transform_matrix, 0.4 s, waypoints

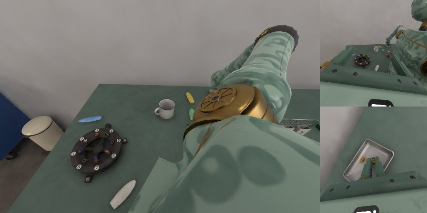R 47 -817 30, -30 -57 -77, -88 48 -2, 11. L 314 240 408, 10 -99 -7, -99 -10 -12, 110. Base. Head -61 44. Camera 105 -72 529, 35 -63 -69, -87 -48 0
right matrix: -0.378 -0.877 -0.297 0.047 -0.668 0.480 -0.568 -0.817 0.641 -0.016 -0.768 0.030; gripper: 0.011
left matrix: -0.108 -0.989 0.104 0.314 -0.080 -0.096 -0.992 0.240 0.991 -0.116 -0.069 0.408; gripper: 0.110
base: 0.000 0.000 0.000
head: -1.065 0.768

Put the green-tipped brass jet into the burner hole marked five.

right matrix: -0.478 -0.859 -0.184 0.160 -0.755 0.509 -0.413 -0.749 0.449 -0.058 -0.892 0.104; gripper: 0.000
left matrix: -0.109 -0.989 0.104 0.314 -0.080 -0.096 -0.992 0.241 0.991 -0.116 -0.068 0.408
